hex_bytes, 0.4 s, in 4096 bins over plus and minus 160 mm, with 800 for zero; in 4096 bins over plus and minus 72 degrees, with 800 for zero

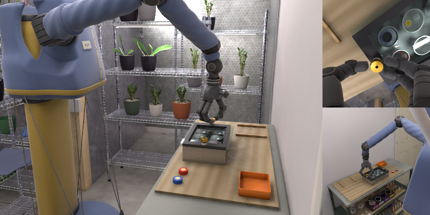R 240 442 1396, 0 100 0, -79 0 -61, 33, tips 0 -29 158, 15 27 160, -15 27 160. Base. Camera 551, 0 26 97, 100 1 0

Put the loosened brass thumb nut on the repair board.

8018027FB8087FFCD5C99800800800800800800800800800800800800
